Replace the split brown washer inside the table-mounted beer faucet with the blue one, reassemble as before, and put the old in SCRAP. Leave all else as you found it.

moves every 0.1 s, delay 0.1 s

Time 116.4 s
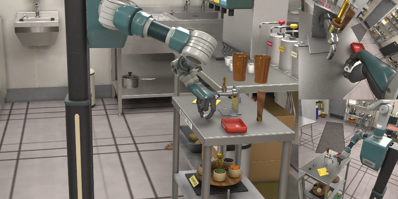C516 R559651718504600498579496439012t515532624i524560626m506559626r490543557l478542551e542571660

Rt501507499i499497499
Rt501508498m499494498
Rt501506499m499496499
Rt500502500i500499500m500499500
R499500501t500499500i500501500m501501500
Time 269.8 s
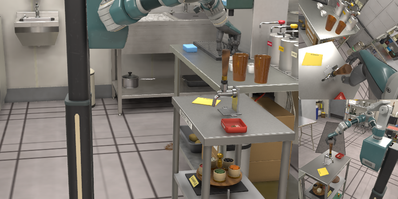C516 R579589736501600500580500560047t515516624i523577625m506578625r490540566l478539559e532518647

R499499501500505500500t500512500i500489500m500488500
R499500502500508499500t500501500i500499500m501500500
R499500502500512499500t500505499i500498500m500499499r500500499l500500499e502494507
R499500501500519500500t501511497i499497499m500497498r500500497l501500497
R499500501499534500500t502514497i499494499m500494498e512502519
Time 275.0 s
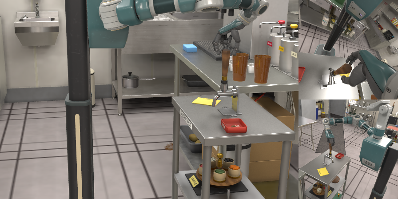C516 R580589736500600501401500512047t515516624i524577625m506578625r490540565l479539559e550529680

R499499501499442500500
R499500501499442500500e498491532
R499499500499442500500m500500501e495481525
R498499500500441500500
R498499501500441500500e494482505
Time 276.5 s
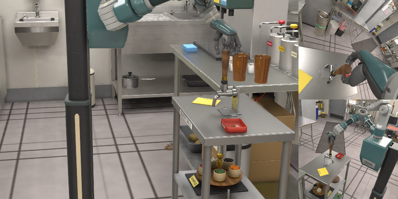C516 R579589736500600500599500488047t515516624i524577625m506578626r490540566l479539559e540515662

R498500501501446501500e482513453
R499500501501450501500
R500499501501460500500
R501499501501478500500
R500499501501493500500
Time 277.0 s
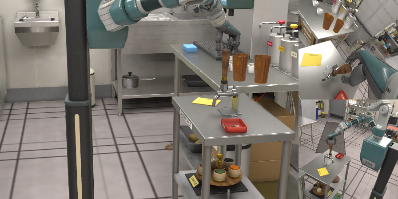C516 R579589736500600500580500560047t515516624i524577625m506578626r490540566l479539559e533520646

hold
hold
hold
hold
R499501500
hold
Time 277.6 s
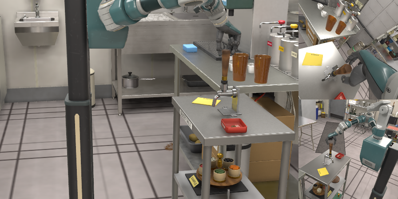C516 R579589736500600500580500560047t515516624i524577625m506578626r490540566l479539559e533521645

hold
hold
R499500501500502500500t500504500i500496500m500495499
R499500501500503500500t500510500i500490500m500490499
R498500502499505500500t500511500i500488500m500488500
R498499502499507500500t500510500i500489500m500489500
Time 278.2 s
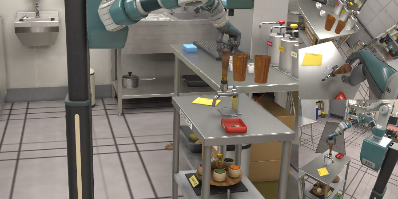C516 R580590736500600500581500559039t515519624i524573625m506574625r490540566l479539559e533521645

R499499501500512500500t500501500i500498500m500496500
R499500501500519500500t502510497i499496498m500498498r500500499l500501499e504493510
R498500501499533500500t503523493i498490497m500493496r500500497l500500498
R499500501499547499500t503523493i498489497l501500497
R500499502499554499500i498488497m500492497r500500497l501500497
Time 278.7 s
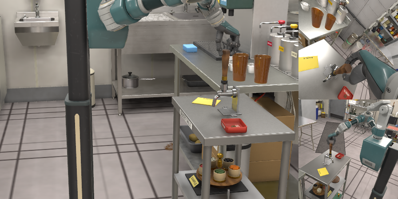C516 R579590736499600500597501523027t515526624i524568625m506567624r490540564l479539558e537517655

R500499502499556499500t503523493i498487496m500491496r500500497e516489551
R500499501499556499500t504526491i498486496m500490496r500500497l500500498
R501498501499556499500t504528490i498485495r500500497l500500498
R501498501499556499500t505531489i498482495m500487495r500500497l500501498
R501498501499556499500l500501498
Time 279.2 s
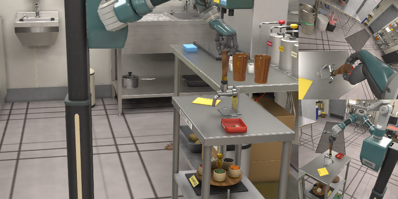C516 R579590736500600500573500431026t514526624i524567625m506566624r491540560l479539554e546515679

R501498501499556499500i497483495r500501498l500501498e507509535
R501498500499556500500e503503533
R501498500499556500500t508532488r499501498l500501499e501502527
R501498500500556499500
R501498500500556499500
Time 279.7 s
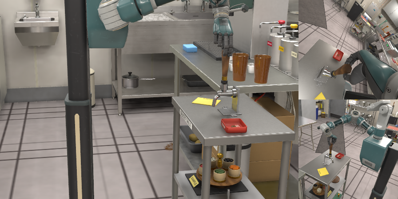C516 R579590737500600500483500402025t513526624i524566625m507566625r490541557l478541552e549519694

R502498499500556500500m499487495r500501499l500501499
R502498499500556500500
R501498498500556499500e503509487
R500498498500556499500t508531488r500502499
R500498498500553500500
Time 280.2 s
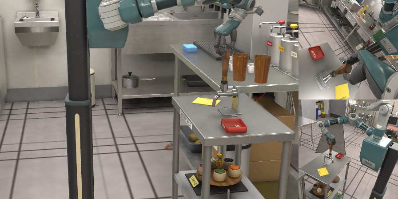C516 R579590737500600500413500451025t513526624i524567626m506566625r490542556l478542551e550525692

R500498498501535500500
Rt512531488i497482494
hold
R499498500500501500500
Rt515531488m499485494
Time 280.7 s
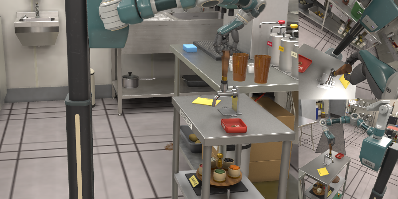C516 R580590736500600499400500499025t510527623i524566626m506566625r490543555l478542551e550526684

hold
Rt512524493i498487496m500489496
R499497499t504508499i499495499m501496499
Rt500499500i500501500m501501500
R500497499t500499500m500502500
R500497499t501499500i500502500m500502500
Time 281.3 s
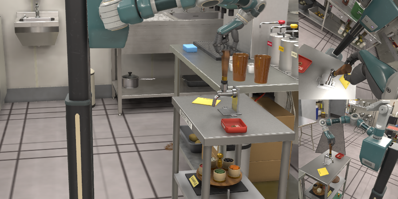C516 R579590736500600499400500499028t509524624i525567626m506567626r490543555l478542551e550525684

R500497500t501499500i500502500m500502500
Rt502496500i500506500m500505500r500499501l500499501
R499498501t504490500i499510500m500511499r500499502
R498496501t505486500i499514500m500517499r500498506l501498505
R498488501t504484500i499516499m500517499r500499504l501499504
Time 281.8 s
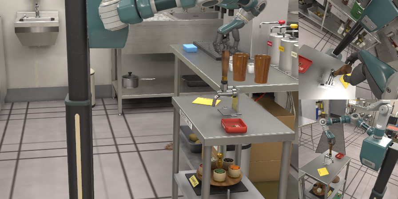C516 R580589736500600499400500500040t511519624i525574626m506574626r490543556l478541551e550525684

R498480501t502484500i500517499m500517500r500498507l501499506
R498474501500498500500t501485500i500516499m500514500r500499505
R496473500500493500500i500511500m500509500l500499504
R489475498500480500500r500500502l500500502
R480478494500466500500l500500501
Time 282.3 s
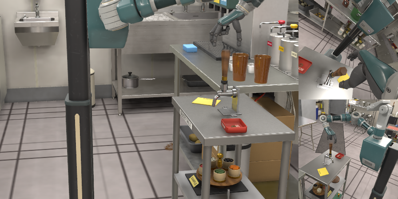C516 R579579736500600500400500496088t515496624i524598625m506599625r490540565l479539558e549521684

R471482490500455500500
R466486488500452500500e490477495
R469491489500460501500e486470497
R475493492499473501500e484469501
R486496496499487501500e490481502
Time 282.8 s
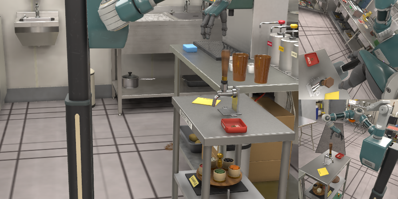C516 R564570731500600500431501428090t515494624i524600625m506600625r490540566l479539559e542506683

hold
hold
hold
hold
hold
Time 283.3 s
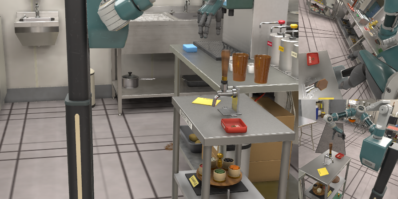C516 R563570730500600500436500423090t515494624i524600625m506600625r490540566l479539559e541504683

hold
hold
hold
hold
hold
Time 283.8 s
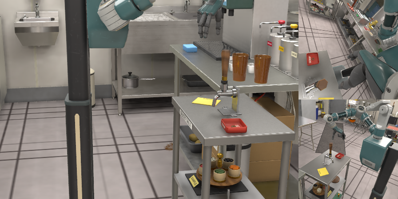C516 R562570730500600500436500423090t515494624i524600625m506600625r490540566l479539559e541504683

hold
hold
hold
hold
hold
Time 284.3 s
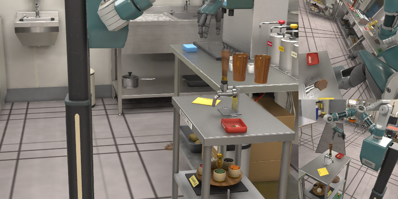C516 R562570730500600500436500423090t515494624i524600625m506600625r490540566l479539559e541504683

done
